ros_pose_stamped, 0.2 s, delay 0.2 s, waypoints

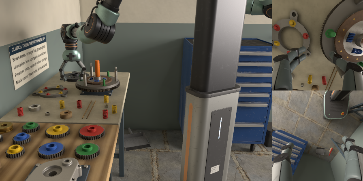R 301 -338 227, 0 0 -100, 0 100 0, 126, tips 0 -75 146, 12 74 147, -12 74 147. L 464 398 89, 0 1 -100, -37 -93 -1, 62, tips 0 40 146, 12 -39 147, -12 -39 147. Base. Camera -804 709 455, 83 -45 -32, -47 -88 1
right_pose: {position: {x: 0.3015, y: -0.3385, z: 0.2271}, orientation: {x: 0.000, y: 1.000, z: -0.001, w: 0.001}}
right_gripper: {position: 0.1261}
right_thumb: {thumb_x: 0.0000, thumb_y: -0.0749, thumb_z: 0.1456}
right_index: {index_x: 0.0115, index_y: 0.0737, index_z: 0.1467}
right_middle: {middle_x: -0.0115, middle_y: 0.0737, middle_z: 0.1467}
left_pose: {position: {x: 0.4637, y: 0.3975, z: 0.0888}, orientation: {x: -0.982, y: 0.188, z: 0.000, w: 0.006}}
left_gripper: {position: 0.0625}
left_thumb: {thumb_x: 0.0000, thumb_y: 0.0403, thumb_z: 0.1458}
left_index: {index_x: 0.0115, index_y: -0.0394, index_z: 0.1468}
left_middle: {middle_x: -0.0115, middle_y: -0.0392, middle_z: 0.1468}
base: {forward: 0.0000, left: 0.0000, turn_left: 0.000}

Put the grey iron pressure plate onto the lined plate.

right_pose: {position: {x: 0.3016, y: -0.3391, z: 0.2269}, orientation: {x: 0.000, y: 1.000, z: 0.000, w: -0.001}}
right_index: {index_x: 0.0115, index_y: 0.0736, index_z: 0.1468}
right_middle: {middle_x: -0.0115, middle_y: 0.0736, middle_z: 0.1468}
left_pose: {position: {x: 0.4570, y: 0.4399, z: 0.0647}, orientation: {x: -0.905, y: 0.425, z: 0.000, w: 0.005}}
left_gripper: {position: 0.0621}
left_thumb: {thumb_x: 0.0000, thumb_y: 0.0401, thumb_z: 0.1457}
left_index: {index_x: 0.0115, index_y: -0.0389, index_z: 0.1465}
left_middle: {middle_x: -0.0115, middle_y: -0.0396, middle_z: 0.1469}
